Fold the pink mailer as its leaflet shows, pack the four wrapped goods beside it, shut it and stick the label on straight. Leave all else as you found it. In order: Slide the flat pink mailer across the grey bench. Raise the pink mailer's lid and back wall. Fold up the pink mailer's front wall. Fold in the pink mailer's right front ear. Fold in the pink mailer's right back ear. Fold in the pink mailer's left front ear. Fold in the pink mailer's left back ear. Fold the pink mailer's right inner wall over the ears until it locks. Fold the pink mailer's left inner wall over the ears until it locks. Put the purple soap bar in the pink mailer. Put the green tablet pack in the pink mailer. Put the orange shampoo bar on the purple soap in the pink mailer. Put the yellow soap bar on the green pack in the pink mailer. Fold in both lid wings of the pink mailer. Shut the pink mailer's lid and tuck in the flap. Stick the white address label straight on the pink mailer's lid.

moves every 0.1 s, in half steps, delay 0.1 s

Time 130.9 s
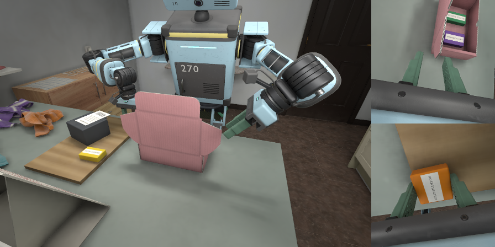C529 R438607443500600500404500528055e385549499 L529568359437575521531499595034e600549412

R500426500
R500446500
R501482502
hold
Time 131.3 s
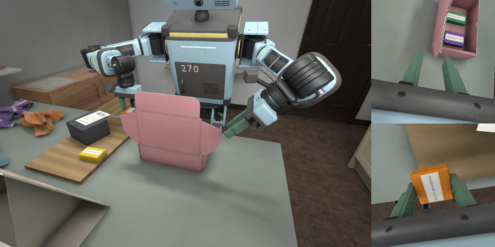C529 R438596444500600500404500528055e384543499 L529568359437575521531499595034e599549412

R500500500
R505498494
R531490470
R558482443
R573478428
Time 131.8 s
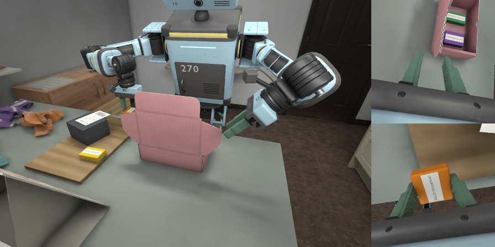C529 R440595441500600500404500529055e386544495 L529567360437575521531499595034e599549412

R574478428
R574484432e560492415
R576488433
R578492433498502501500
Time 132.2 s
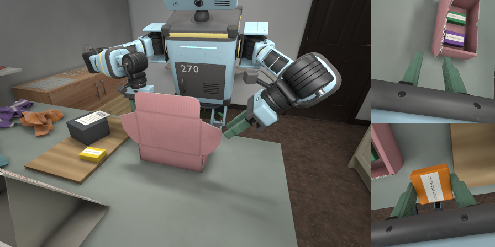C529 R458591424500600501404500529055e401543471 L529568359437575521531499595034e600549412

R580498432
R579504435
R580508439
R580514441e583498450
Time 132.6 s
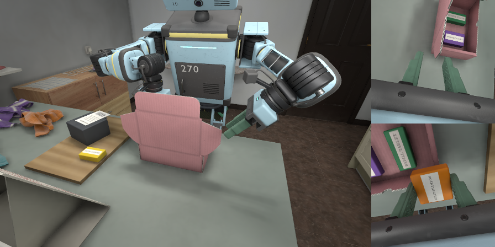C529 R473591412500600501404499529055e414543460 L529568359437575521531499595034e600549412

R581522442e587498455
R579526443
R580530445
R573542451
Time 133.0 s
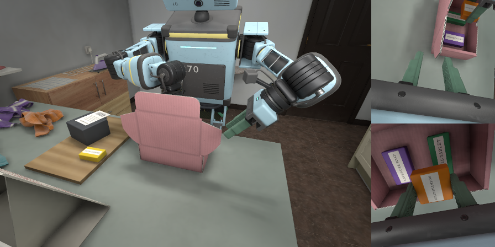C529 R490595399500600501404499529055e433543450 L529568359437575521531499595034e600549412

R563552458
R538552474
R514540490
R499522498
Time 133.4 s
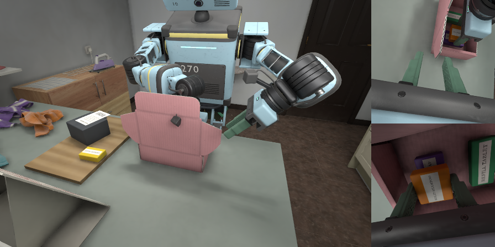C529 R504604391499600501404499529055e451547447 L529568359437575521531499595034e600549412

R498508499499502498513
hold
hold
hold
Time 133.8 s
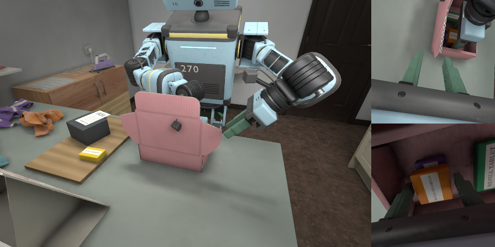C529 R504607390500600500405500530068e451549447 L529567359437575521531499595034e600549412

hold
hold
R500470500
R492442502501498502530e488464495
R464434511498498501500
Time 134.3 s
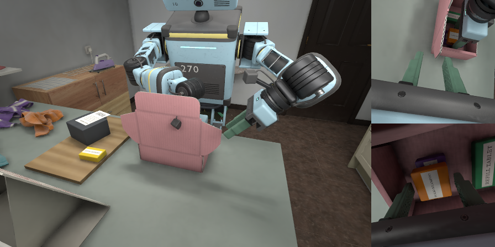C529 R503603390500600500405500530069e451548447 L529568359437575521531499595034e600549412

R431446521498498501500
R407458526496498501500
R402466527492496502500
R400470528492496502500e401486538
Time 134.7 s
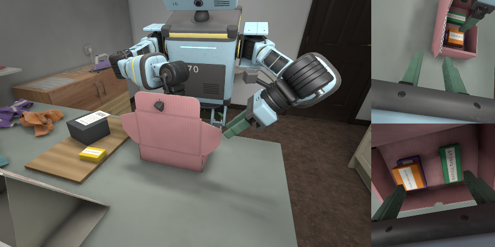C529 R488592395499600497404500528098e436542449 L529568359437575521531499595034e600549412

R402472529492496502500e407484544
R402472529492496502500e414486549
R400472528492496502500e418486554
R399474526492496502500e423486556
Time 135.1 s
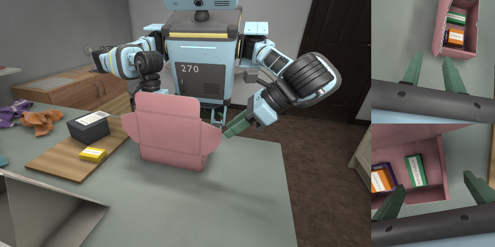C529 R464585401498599489403500525098e411539462 L529567359437575521531499595034e600549412

R401476523492496502500
R400482513494496502500
R402492500494496502500
R410512477494498502500
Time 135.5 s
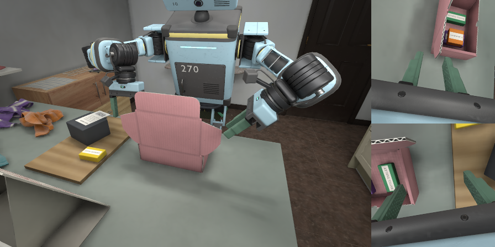C529 R445581405497599485402500522098e400537471 L529567359437575521531499595034e600549412

R417530458
R425542443496500501500
R429546438496498501500e512510486
R430548433
